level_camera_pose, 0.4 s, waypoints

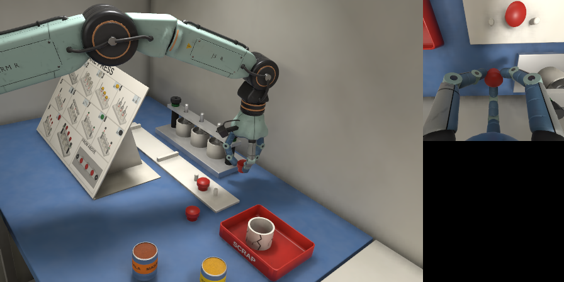R 132 522 873, -1 100 0, -15 0 99, 29, tips 0 -22 146, 20 11 146, -20 11 145. Base. Camera 595, 4 47 88, 100 -9 0
R533631468499600500485500599029t500500500i500500500m500500500 B500500500

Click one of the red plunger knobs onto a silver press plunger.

R528610478499600500485500599014t500509496i487493494m512494495
